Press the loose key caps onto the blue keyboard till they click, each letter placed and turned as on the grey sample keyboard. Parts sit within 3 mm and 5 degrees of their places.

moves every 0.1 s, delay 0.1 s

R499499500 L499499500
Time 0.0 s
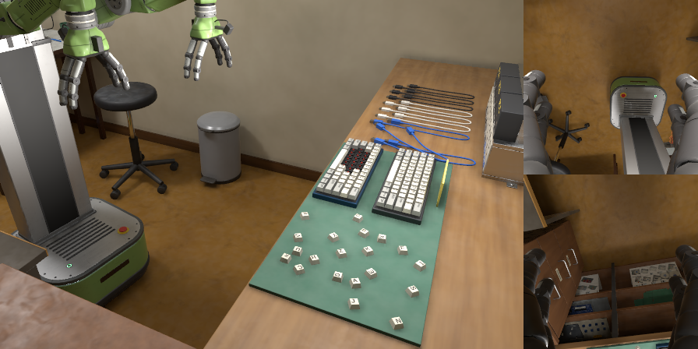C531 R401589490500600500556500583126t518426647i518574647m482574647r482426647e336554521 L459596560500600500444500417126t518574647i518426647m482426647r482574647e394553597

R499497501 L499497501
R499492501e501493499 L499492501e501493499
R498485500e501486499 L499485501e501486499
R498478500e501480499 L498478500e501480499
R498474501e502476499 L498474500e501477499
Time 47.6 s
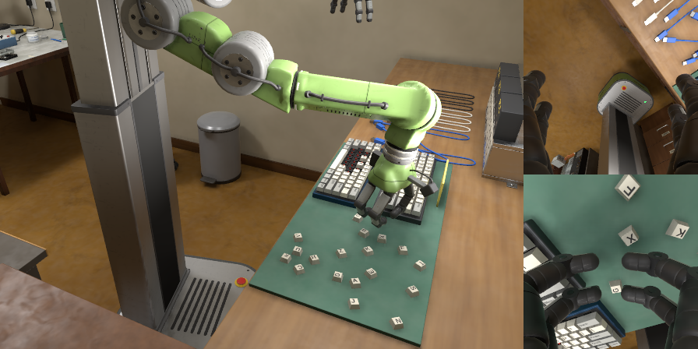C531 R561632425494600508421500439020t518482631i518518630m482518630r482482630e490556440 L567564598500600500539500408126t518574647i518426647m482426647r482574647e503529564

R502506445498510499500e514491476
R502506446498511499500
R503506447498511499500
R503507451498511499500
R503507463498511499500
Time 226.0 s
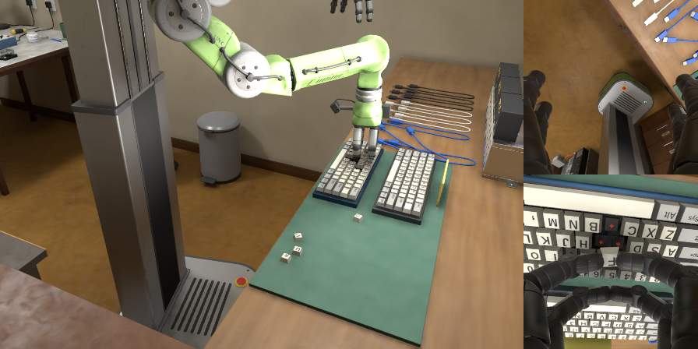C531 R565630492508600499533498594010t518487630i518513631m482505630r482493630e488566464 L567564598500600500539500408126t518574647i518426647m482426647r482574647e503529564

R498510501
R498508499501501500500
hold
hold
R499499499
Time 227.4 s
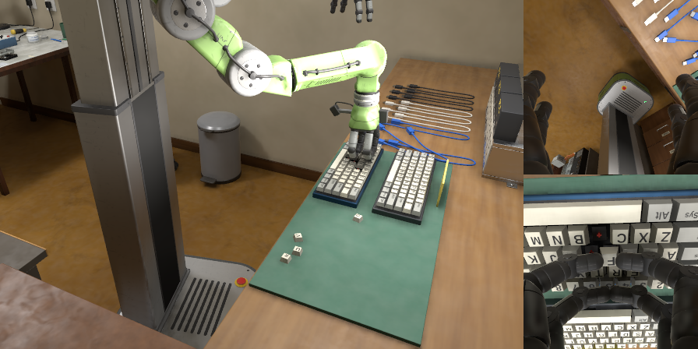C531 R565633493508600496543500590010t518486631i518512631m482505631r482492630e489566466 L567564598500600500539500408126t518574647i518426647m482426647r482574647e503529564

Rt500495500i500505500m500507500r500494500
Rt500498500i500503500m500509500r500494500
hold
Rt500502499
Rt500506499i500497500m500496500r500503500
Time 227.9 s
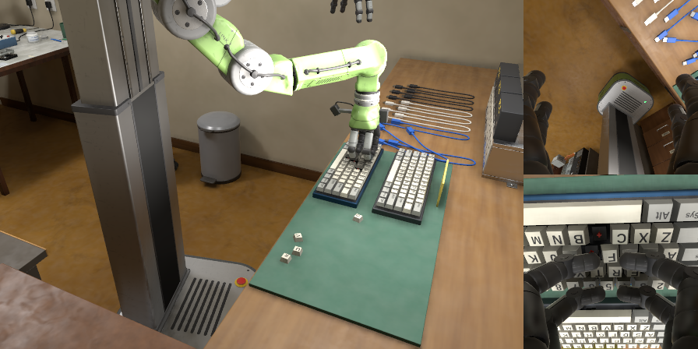C531 R565633493507600495543501590016t518484631i518516631m482514631r482486630e490566466 L567564598500600500539500408126t518574647i518426647m482426647r482574647e503529564

R499496499t500507500i500495500r500504501
R499493499i500495500r500504500
R500494498500500497500t500500499i500499499m500499499r500501499
R500497498499499495500t500502499i500496498m500496498r500504498
R499499498499499496500t500499500i500499500m500499500r500501500
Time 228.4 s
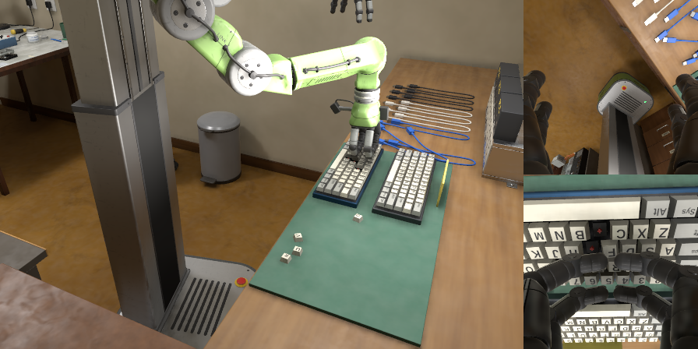C531 R566632493510599495543500590006t518490630i518511630m482510630r482489630e489566466 L567564598500600500539500408126t518574647i518426647m482426647r482574647e503529564

R500499499499500498500t500502499i500496498m500496498r500504498
R499501499t500504498i500494497m500494497r500506497
Rt500501500i500499500m500499500r500501500
R499501499t500499501i500501502m500503502r500498502
R499501499m500503502
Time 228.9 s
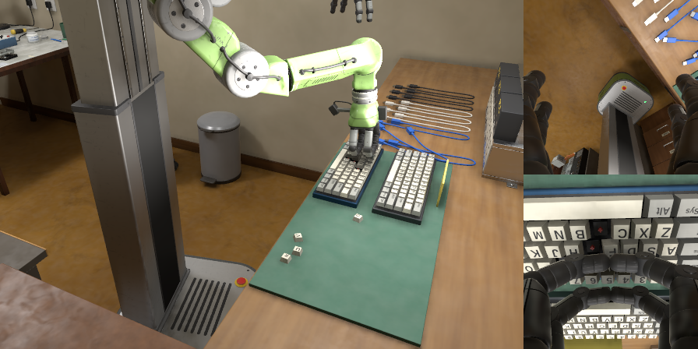C531 R566632493512599494543501590000t518492629i518507629m482507629r482493629e487567466 L567564598500600500539500408126t518574647i518426647m482426647r482574647e503529564

Rt500499501
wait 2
R499499500
R499501501501500499500
R499507501
R499512499
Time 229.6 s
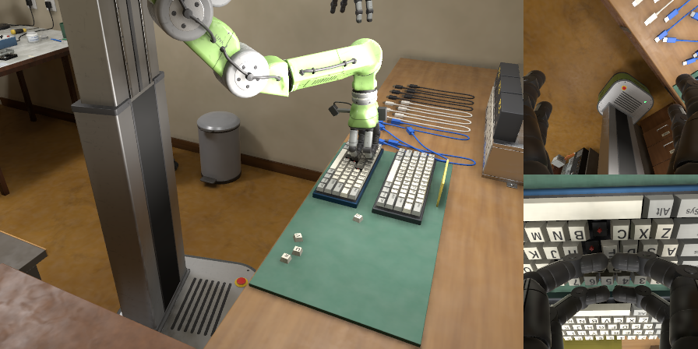C531 R566632493513599494543500590002t518491631i518509630m482509630r482491630e487567466 L567564598500600500539500408126t518574647i518426647m482426647r482574647e503529564

R499510499
R498507498i500502502
R498498499
R498490499t500499503
R498489499i500502502
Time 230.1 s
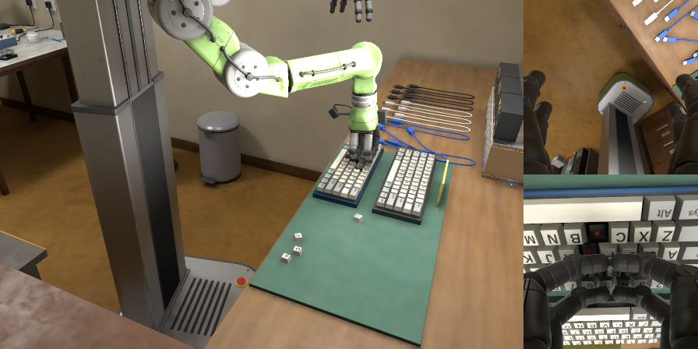C531 R566634493513599495543499590001t518492629i518508630m482509630r482491630e488567466 L567564598500600500539500408126t518574647i518426647m482426647r482574647e503529564

hold
Ri500500499
Rt500500499i500499499
R499498498500499500500t500498499i500502499m500503500r500497500
R501497489500494501500t500492499i500508500m500508500r500492500
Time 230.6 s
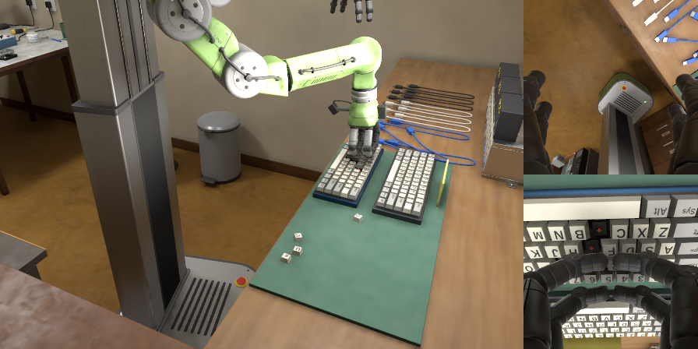C531 R566631493513599495543499590003t518491631i518510631m482509630r482491630e487567466 L567564598500600500539500408126t518574647i518426647m482426647r482574647e503529564

R502496477500490501500t500492500m500509500r500492500
R497496462500487501500
R491497451500487501500m500503500r500497500
R485500447500487501500
R482501448500487501500
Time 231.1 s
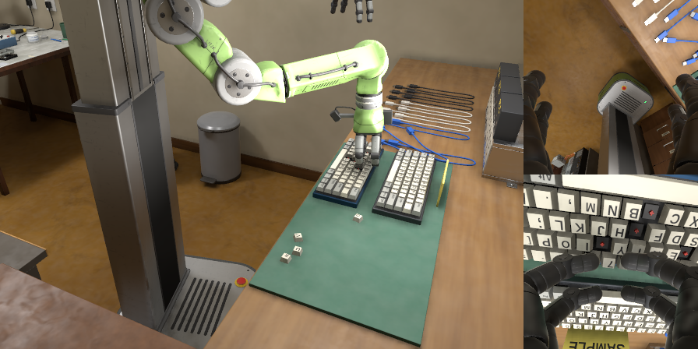C531 R565630479512599497526500596019t518483631i518517631m482518630r482483630e483569459 L567564598500600500539500408126t518574647i518426647m482426647r482574647e503529564

R479501450500486502500
R477502451500486502500
R474502452499487502500
R471503453499487501500
R468502455499487501500
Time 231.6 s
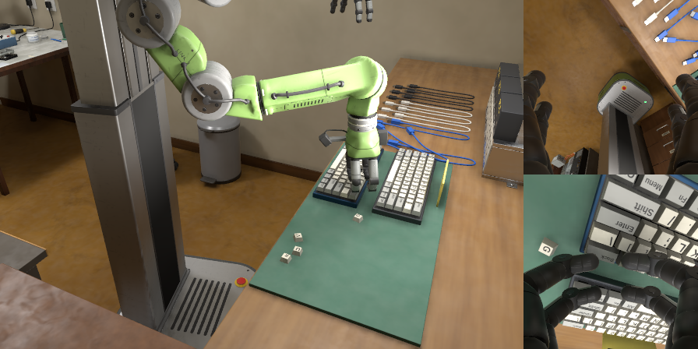C531 R554631453510599501502499600019t518482631i518518631m482518630r482482630e471573450 L567564598500600500539500408126t518574647i518426647m482426647r482574647e503529564

R465503457499487502500
R462506459499487502500
R461510461499487502500
R460512465499487502500
R460512470499486502500
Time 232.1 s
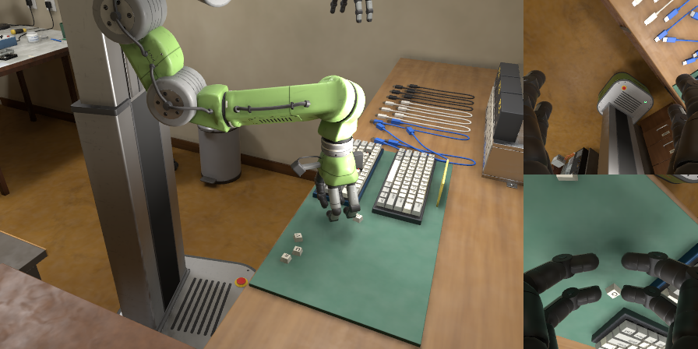C531 R536633431508600503478499598019t518482631i518518631m482518630r482482630e456574448 L567564598500600500539500408126t518574647i518426647m482426647r482574647e503529564

R467510480499486501500
R476508489498488501500
R487505495498492501500
R495502498499497501500
hold
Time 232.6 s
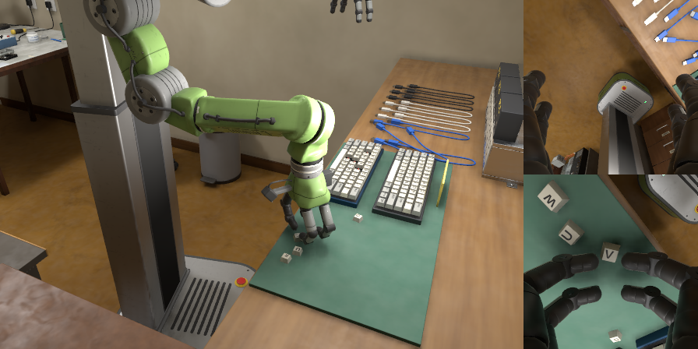C531 R522638422506600502458500591019t518482631i518518631m482518630r482482630e447575450 L567564598500600500539500408126t518574647i518426647m482426647r482574647e503529564

hold
hold
hold
R499503500t500507500i500495500m500495500r500505500
R499506500
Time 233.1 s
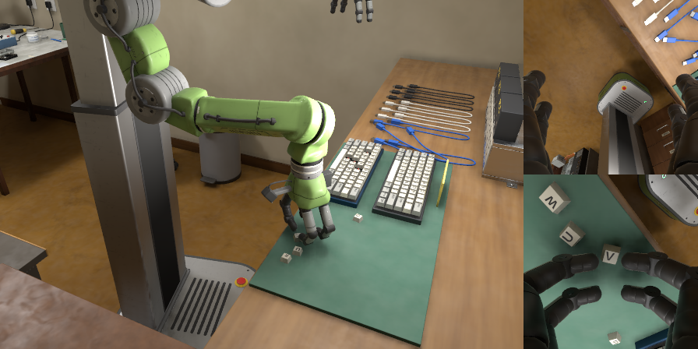C531 R522638422505600502458500591019t518482631i518518631m482518630r482483630e447574450 L567564598500600500539500408126t518574647i518426647m482426647r482574647e503529564

Ri500495500
Rt500503500i500495500m500495500r500505500
Rt500498500i500499500m500495500r500505500
R499501500m500495500r500505500
Ri500500499m500495500r500505500
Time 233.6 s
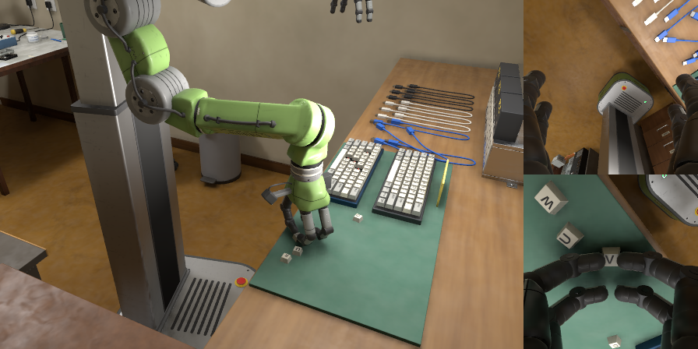C531 R522640422505600502458500591010t518488631i518513631m482510631r482490631e448575450 L567564598500600500539500408126t518574647i518426647m482426647r482574647e503529564

Rm500495500r500505500
Rt500501499i500498499m500499499r500501499
Rt500503498i500495498m500497497r500503497
hold
Rt500504499i500495498m500497498r500503498
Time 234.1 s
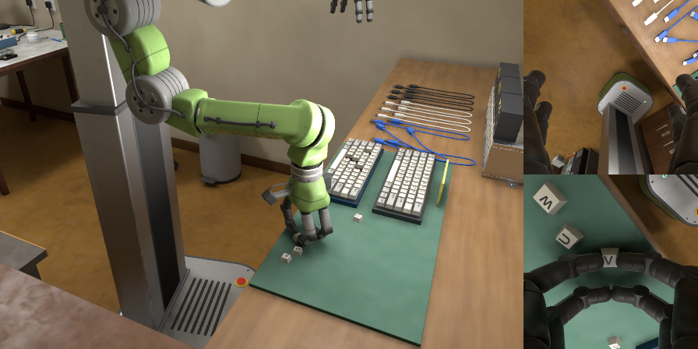C531 R522640422505600502458500591010t518487630i518513630m482507630r482493630e448575450 L567564598500600500539500408126t518574647i518426647m482426647r482574647e503529564

hold
R499499499
R499497499
R499494500
R499492500
R499492500
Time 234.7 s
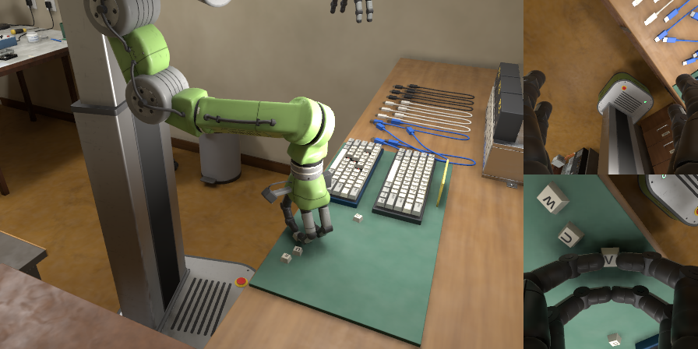C531 R522638422505600502458500591009t518487631i518513631m482507629r482494629e447575450 L567564598500600500539500408126t518574647i518426647m482426647r482574647e503529564

hold
R500498499
hold
hold
R503497505500493500500
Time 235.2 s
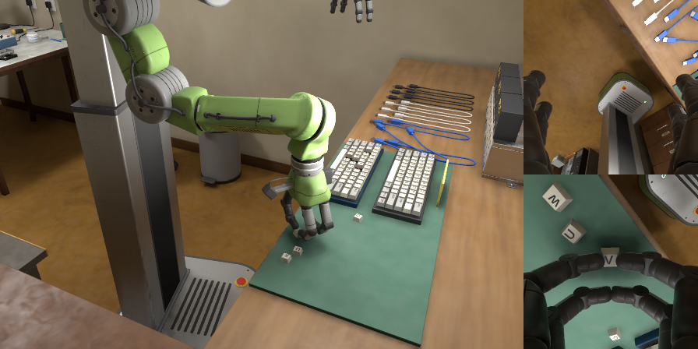C531 R522637422505600502458500591009t518487631i518513631m482507629r482494629e448574450 L567564598500600500539500408126t518574647i518426647m482426647r482574647e503529564

R507494510500485500500
R512493516500480500500
R514493520500480500500
R515494523501480500500
R515495523501481500500
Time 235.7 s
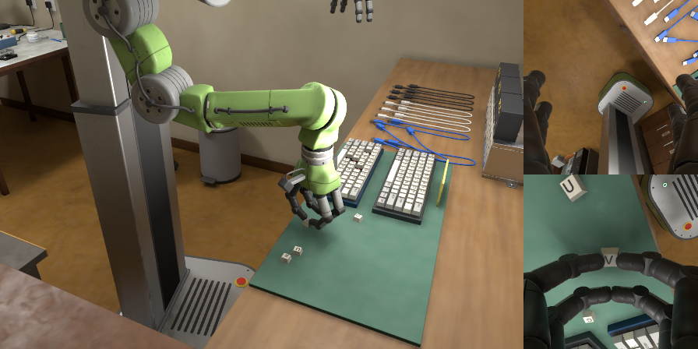C531 R527634430504600503434500575009t518487631i518513631m482507629r482494629e450574449 L567564598500600500539500408126t518574647i518426647m482426647r482574647e503529564

R514495523500481499500
R513495523500481499500
R512495524501480500500
R512495524501480500500
R511496524501481500500
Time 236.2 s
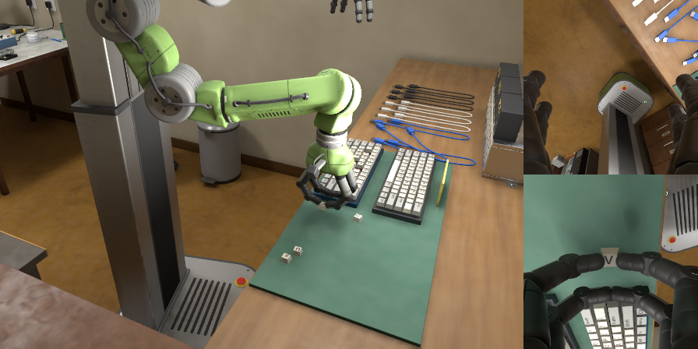C531 R535632442502600504412500547009t518487631i518513631m482507629r482494629e456573448 L567564598500600500539500408126t518574647i518426647m482426647r482574647e503529564

R511496524501481500500
R510496524501481500500
R510497524501480499500
R509497524500480499500
R508498524500481500500
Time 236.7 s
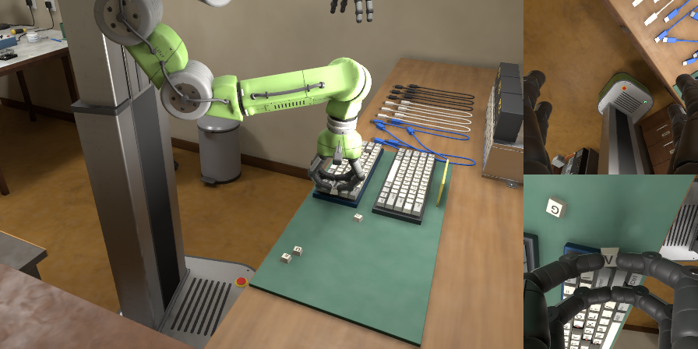C531 R541630455501600505401500514009t518487631i518513631m482507629r482494629e463572449 L567564598500600500539500408126t518574647i518426647m482426647r482574647e503529564

R508498524501481500500
R508498524501481500500
R507498524501480499500
R507498524501481499500
R506498524501481500500
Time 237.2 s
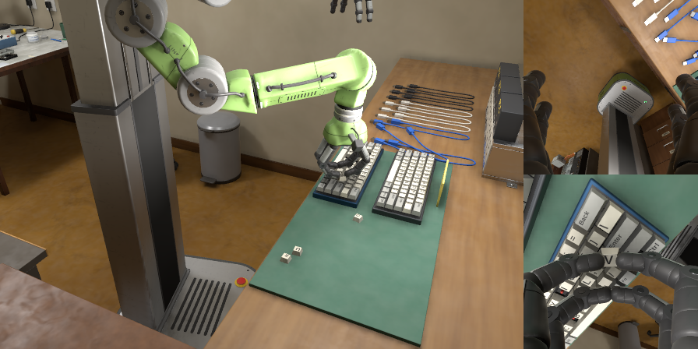C531 R545629468499600505402500479009t518487631i518513631m482507629r482494629e469570452 L567564598500600500539500408126t518574647i518426647m482426647r482574647e503529564

R507498524500481500500
R506498524500480500500
R506498524501480499500
R505498524501481499500
R505500523500481500500
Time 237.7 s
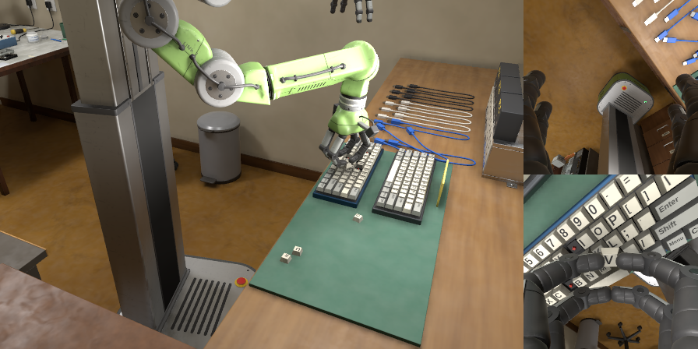C531 R549629481497600505416500446009t518487631i518513631m482507629r482494629e476568456 L567564598500600500539500408126t518574647i518426647m482426647r482574647e503529564

R505500523500481500500
R504499524501481500500
R504500523501480500500
R503501521501480499500
R501502515501481499500
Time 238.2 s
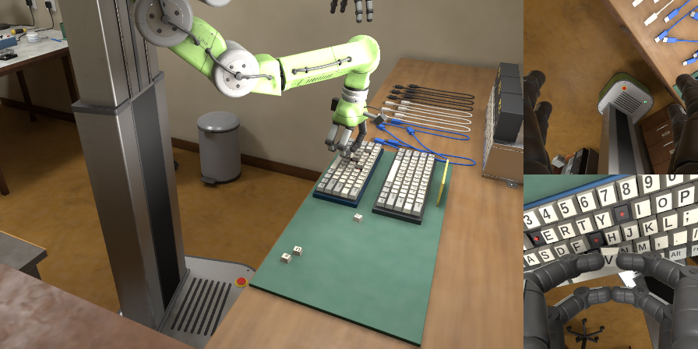C531 R552629493495600503440499420009t518487631i518513631m482507629r482494629e482565462 L567564598500600500539500408126t518574647i518426647m482426647r482574647e503529564

R499503509500482500500
R498507504500488500500
R498510501
R498508499
hold
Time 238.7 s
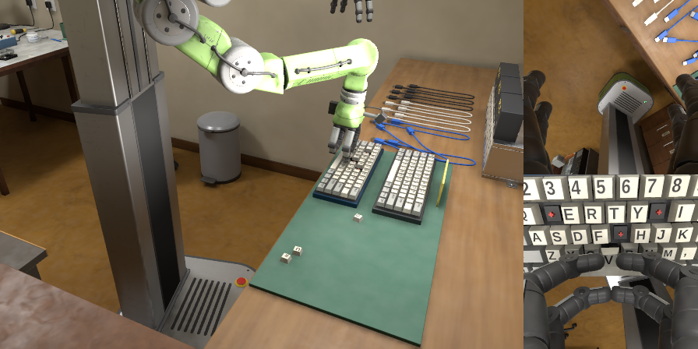C531 R552633497494600502458500409009t518487631i518513631m482507629r482494629e485564465 L567564598500600500539500408126t518574647i518426647m482426647r482574647e503529564

hold
hold
R499500499501501500500t500502499i500497499m500499500r500501500
Rt500501500i500499500m500499500r500501500
Rt500499500i500501500m500501500r500499500
R500499499t500498500i500502500m500502500r500498500
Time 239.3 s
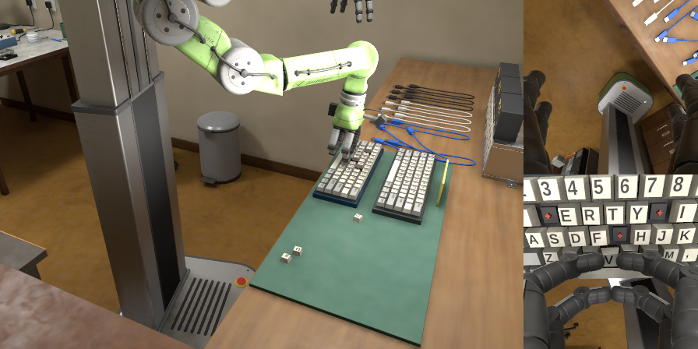C531 R552634497494600503457500410010t518487631i518513631m482507630r482493630e484565464 L567564598500600500539500408126t518574647i518426647m482426647r482574647e503529564

Rt500496500i500505500m500507500r500493500
Ri500502500m500507501r500493501
Rt500499500r500494501
hold
Rt500505500i500497500m500497500r500503500
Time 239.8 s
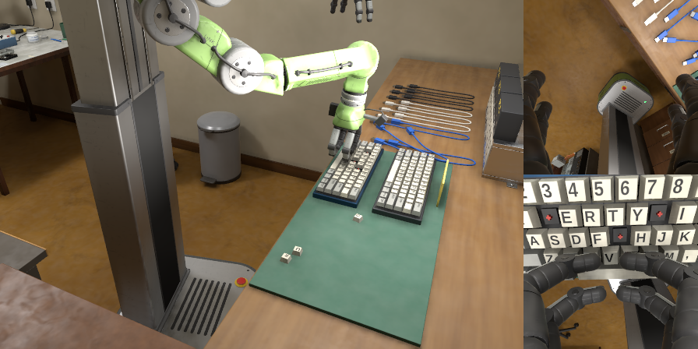C531 R552634497494600503457500410016t518484631i518516631m482513630r482487630e485564464 L567564598500600500539500408126t518574647i518426647m482426647r482574647e503529564

R499496499t500506500i500495500m500495500r500505500
R498493499501500500500i500495500
R497493500502500503500t500501499i500498499m500498499r500501499
R495496500503500507500t500503497i500495497m500496497r500504497
Rt500500499i500499499m500499499r500501499
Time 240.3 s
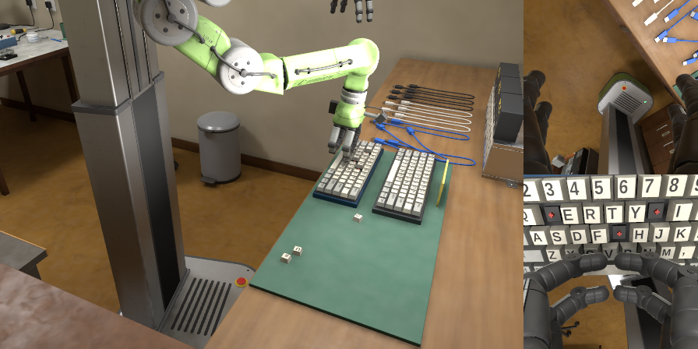C531 R551632497493600505457501410005t518490631i518511631m482510630r482490630e485564464 L567564598500600500539500408126t518574647i518426647m482426647r482574647e503529564

R498500500t500502499i500496499m500496499r500504499
R498501499500499501500t500502499i500495498m500495498r500506498
R498501499t500504498i500493497m500493497r500507497
R499501499500500500500t500499502i500502502m500503502r500498502
Rt500498502m500503502
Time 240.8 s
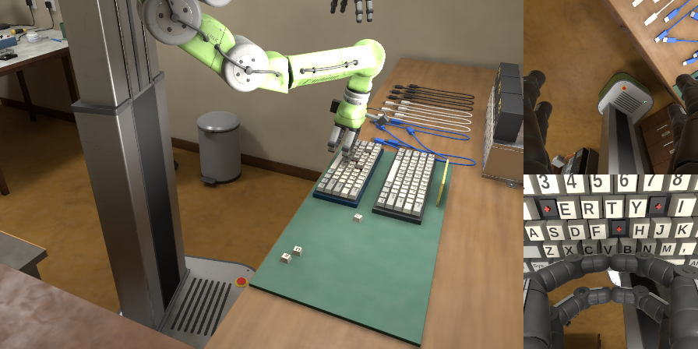C531 R551632497487599506458500409000t518492629i518506628m482506629r482494628e487563464 L567564598500600500539500408126t518574647i518426647m482426647r482574647e503529564

Rr500497502
hold
hold
R499500499
R500502499
R500508500
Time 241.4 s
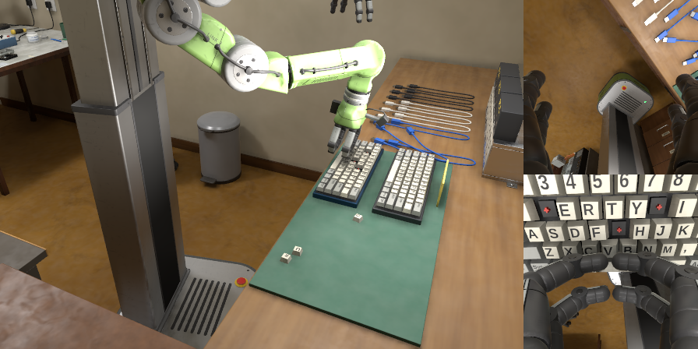C531 R551632497488599506457500410003t518491630i518509631m482509630r482491631e487563464 L567564598500600500539500408126t518574647i518426647m482426647r482574647e503529564

R499512500
R498510499
R497506498
R497498498
R498490499t500499503i500501503
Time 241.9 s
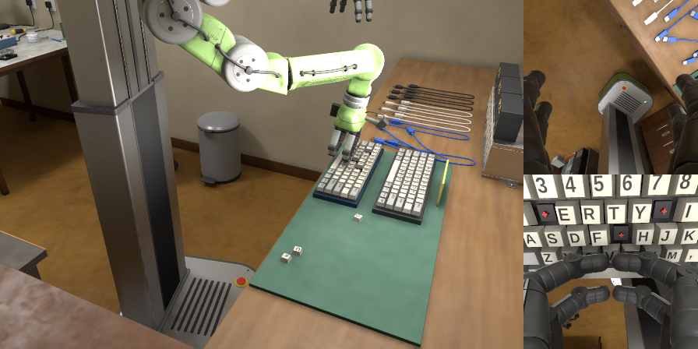C531 R551634498489599506457501410002t518491629i518509629m482509630r482491631e488563465 L566564598500600500539500408126t518574647i518426647m482426647r482574647e503529564

R499489499
Ri500500501
R497498499t500500499i500499499
hold
hold
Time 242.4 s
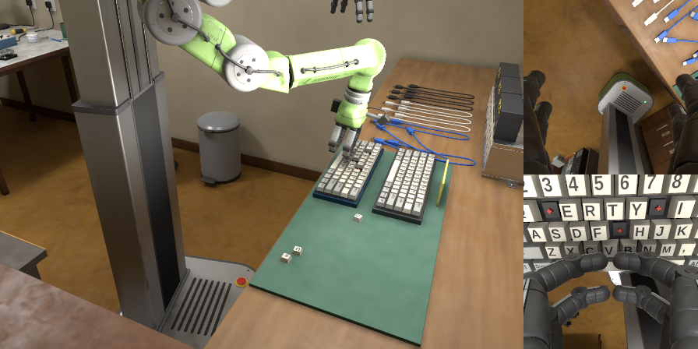C531 R551631497488599506457500410004t518490631i518510631m482509630r482491631e487563464 L567564598500600500539500408126t518574647i518426647m482426647r482574647e503529564

hold
R500497490500508500500t500495500i500506500m500506500r500494500
R500495480500515499500t500492500i500509500m500509500r500491500
R496496468500519499500
R493498460499519499500
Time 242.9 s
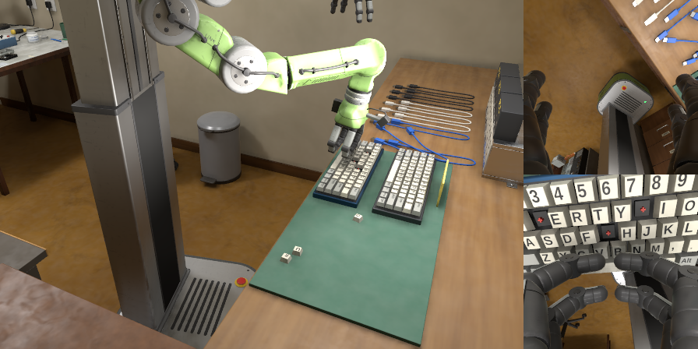C531 R551630494489599507448500414011t518486630i518513630m482513630r482487631e485564462 L567564598500600500539500408126t518574647i518426647m482426647r482574647e503529564

R490499456499519499500
R490500456499519499500
R489501456499519500500
R488502457499519500500
R487502457498519500500
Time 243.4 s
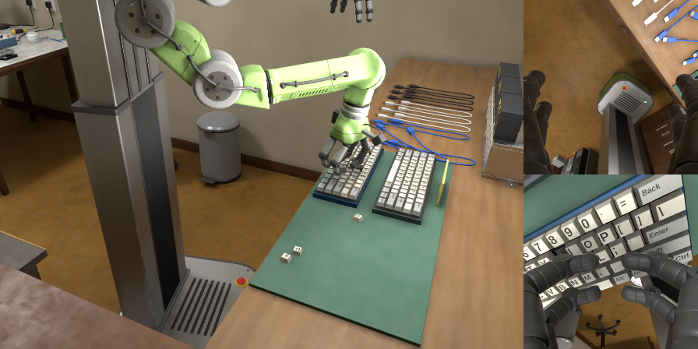C531 R547630472494599510422501437020t518482630i518518631m482518631r482482631e475568453 L567564598500600500539500408126t518574647i518426647m482426647r482574647e503529564

R485503457498519500500
R484502458498518500500
R483502458499518500500
R482503458499519500500
R481504459498519500500
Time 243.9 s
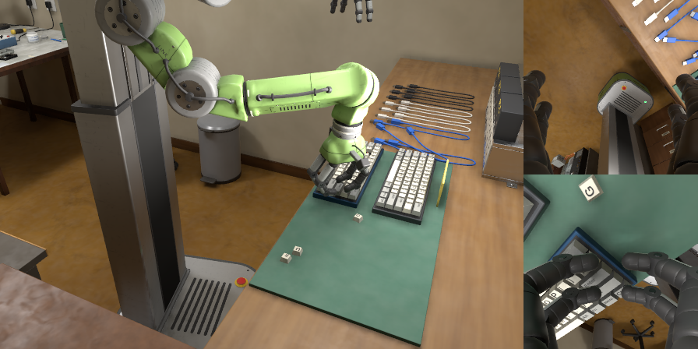C531 R540631450497599510406501467020t518482630i518518631m482518631r482482631e465571448 L567564598500600500539500408126t518574647i518426647m482426647r482574647e503529564

R479506460498519500500
R478506461498519500500
R476507461498519500500
R475507462498518500500
R474507464498518501500
